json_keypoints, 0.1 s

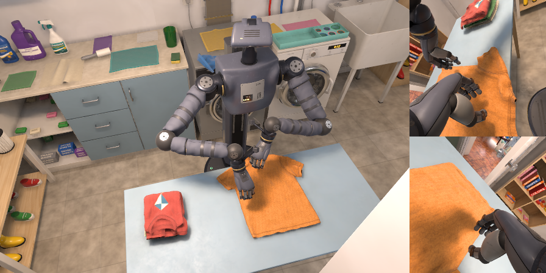R 504 -166 81, -10 -2 -99, 98 20 -10, 34, tips 15 22 124, 21 72 125, 4 72 125, -13 72 122, -28 74 109. L 361 -50 80, -8 11 -99, -59 79 14, 35, tips 14 -21 124, 22 -71 126, 4 -72 125, -13 -72 122, -27 -74 109. Base. Camera 1121 -456 1237, -65 13 -75, 26 96 -6
{"right": {"points": [516.5, -163.2, 200.0, 477.9, -170.9, 83.5, 530.7, -160.3, 77.9], "thumb": [14.9, 22.4, 124.0], "index": [21.0, 71.6, 125.3], "middle": [3.7, 71.6, 125.2], "ring": [-12.5, 72.3, 121.6], "little": [-27.9, 73.9, 109.3]}, "left": {"points": [370.6, -63.4, 198.8, 344.4, -27.9, 83.8, 377.2, -71.7, 76.1], "thumb": [14.2, -21.3, 124.4], "index": [21.7, -71.3, 125.6], "middle": [3.7, -71.9, 125.2], "ring": [-12.8, -72.0, 121.6], "little": [-27.5, -74.1, 109.4]}, "base": [0.0, 0.0, 0.000]}

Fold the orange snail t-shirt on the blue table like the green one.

{"right": {"points": [545.7, -170.3, 199.2, 511.1, -175.1, 81.0, 567.1, -168.0, 77.8], "thumb": [15.4, 21.4, 124.0], "index": [21.0, 72.1, 125.3], "middle": [3.7, 72.2, 125.2], "ring": [-12.5, 72.4, 121.6], "little": [-27.9, 75.5, 109.3]}, "left": {"points": [372.1, -90.8, 198.1, 349.0, -57.6, 81.6, 381.1, -103.7, 75.8], "thumb": [14.2, -21.5, 124.1], "index": [21.1, -72.5, 125.0], "middle": [3.8, -72.5, 125.2], "ring": [-12.8, -73.1, 121.6], "little": [-27.4, -74.2, 109.4]}}
